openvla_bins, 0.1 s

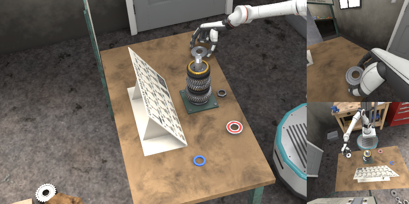R 245 -272 2187, -34 86 38, -69 -51 52, 57, tips 22 14 177, 22 120 179, 9 64 89, -14 61 79, -31 60 72. Camera 1510, -9 -66 -75

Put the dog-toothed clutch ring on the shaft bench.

128 125 123 128 128 128 108 128 127 128 128 129 128 128 128 128 128 128 128 128 128 128
